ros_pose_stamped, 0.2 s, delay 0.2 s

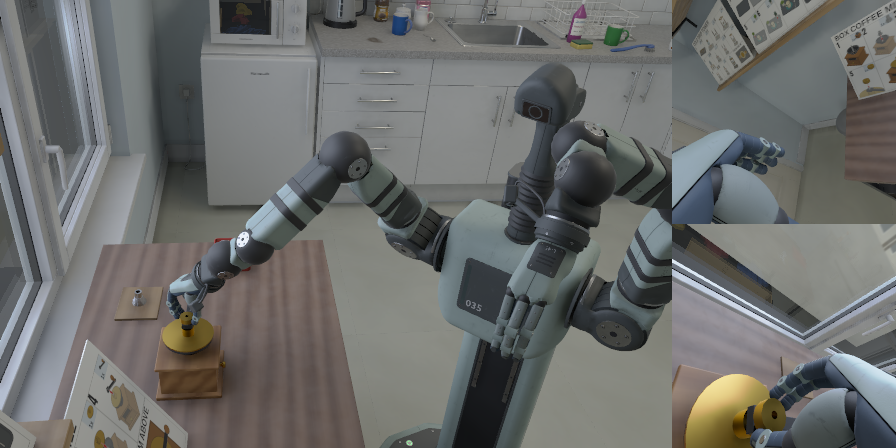R 449 -514 171, -1 0 -100, 8 -100 0, 28, tips 13 19 105, 20 59 106, 5 60 105, -8 34 55. L 452 110 505, 0 0 -100, -100 0 0, 81, tips 13 10 103, 18 -89 104, 3 -89 105, -11 -90 102. Base. Camera 1088 230 1023, -71 -45 -54, -57 82 7
right_pose: {position: {x: 0.4494, y: -0.5139, z: 0.1709}, orientation: {x: 0.999, y: 0.041, z: -0.004, w: 0.001}}
right_gripper: {position: 0.0279}
right_thumb: {thumb_x: 0.0128, thumb_y: 0.0192, thumb_z: 0.1048}
right_index: {index_x: 0.0201, index_y: 0.0594, index_z: 0.1056}
right_middle: {middle_x: 0.0052, middle_y: 0.0599, middle_z: 0.1051}
right_ring: {ring_x: -0.0081, ring_y: 0.0340, ring_z: 0.0554}
left_pose: {position: {x: 0.4522, y: 0.1095, z: 0.5047}, orientation: {x: 0.707, y: -0.707, z: -0.001, w: 0.000}}
left_gripper: {position: 0.0806}
left_thumb: {thumb_x: 0.0126, thumb_y: 0.0103, thumb_z: 0.1033}
left_index: {index_x: 0.0177, index_y: -0.0890, index_z: 0.1043}
left_middle: {middle_x: 0.0034, middle_y: -0.0895, middle_z: 0.1053}
left_ring: {ring_x: -0.0105, ring_y: -0.0901, ring_z: 0.1021}
base: {forward: 0.0000, left: 0.0000, turn_left: 0.000}

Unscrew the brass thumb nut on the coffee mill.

right_pose: {position: {x: 0.4498, y: -0.5133, z: 0.1705}, orientation: {x: 0.998, y: -0.070, z: -0.004, w: -0.001}}
right_gripper: {position: 0.0076}
right_thumb: {thumb_x: 0.0130, thumb_y: 0.0260, thumb_z: 0.1040}
right_index: {index_x: 0.0201, index_y: 0.0534, index_z: 0.1056}
right_middle: {middle_x: 0.0052, middle_y: 0.0546, middle_z: 0.1047}
right_ring: {ring_x: -0.0081, ring_y: 0.0340, ring_z: 0.0555}
left_pose: {position: {x: 0.4516, y: 0.1091, z: 0.5050}, orientation: {x: 0.707, y: -0.707, z: -0.001, w: 0.001}}
base: {forward: 0.0000, left: 0.0001, turn_left: 0.000}
